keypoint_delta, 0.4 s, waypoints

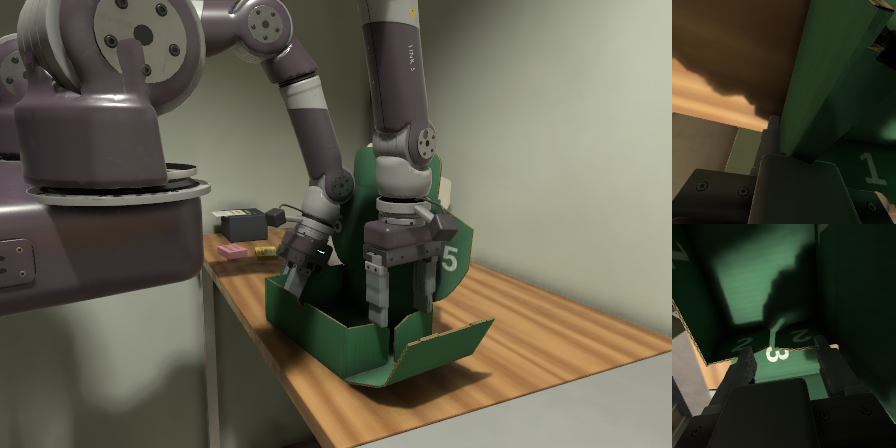R 91 241 608, 2 100 2, 83 -3 56, 70. L -89 298 766, -37 90 -24, 55 0 -84, 13. Base. Camera 323, 0 20 98, 100 -1 0

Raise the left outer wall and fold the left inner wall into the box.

R497502496501500501501500501 L498502497494498503500498494 B502501500
